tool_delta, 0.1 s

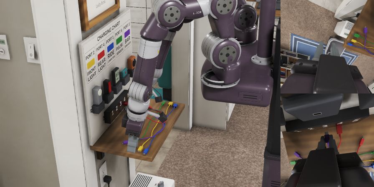R -81 913 1640, -47 87 18, 36 0 93, 16. L -61 855 1260, -16 99 4, 20 -1 98, 27. Base. Camera 983, -2 46 89, 100 4 0

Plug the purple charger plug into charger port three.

R500500500500500500484 L500500500 B500500500
